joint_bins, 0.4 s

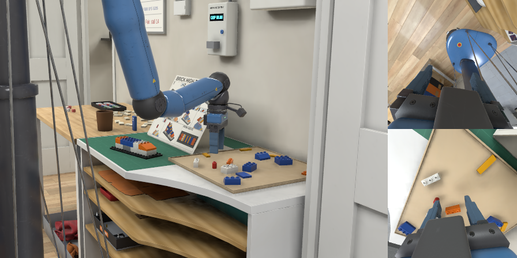R joints 16 12 91 0 -103 -113, 492 -330 67, 0 1 -100, 99 13 0, 58. L joints 10 -48 143 0 -100 -10, 134 225 100, -9 -2 -100, 0 -100 2, 94. Torso joints 697. Base. Camera -1000 -957 451, 88 42 -19, 43 -90 1

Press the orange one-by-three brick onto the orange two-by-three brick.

146 134 111 128 139 96 158 128 128 128 128 128 128 255 128 128 128 128
